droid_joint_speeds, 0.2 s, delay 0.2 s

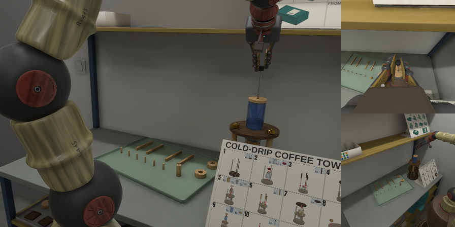R joints 43 -19 39 77 32 45 -48, 570 -354 1314, 71 -14 -69, -18 -98 2, 15. Torso joints 183. Base. Camera -361 -225 1397, 94 17 -28, 19 -98 2

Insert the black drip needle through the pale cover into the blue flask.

[0.00, -0.02, 0.08, 0.07, 0.07, -0.11, -0.10, 0.94, 0.000, 0.000, 0.000, 0.00]
